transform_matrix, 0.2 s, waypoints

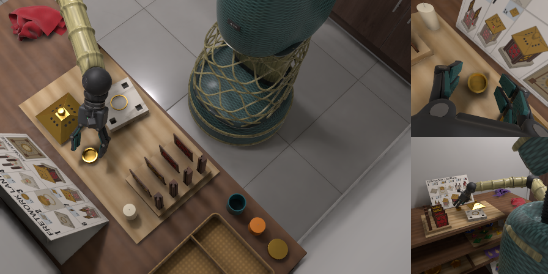R 893 -42 71, 60 29 -75, 44 -90 0, 78. Camera 1115 534 1506, -32 -21 -92, -65 76 6
matrix: 0.670 0.440 0.597 0.893 0.329 -0.898 0.292 -0.042 0.665 0.001 -0.747 0.071; gripper: 0.078

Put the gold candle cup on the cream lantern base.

matrix: 0.670 0.440 0.597 0.903 0.329 -0.898 0.292 -0.037 0.665 0.001 -0.747 0.059
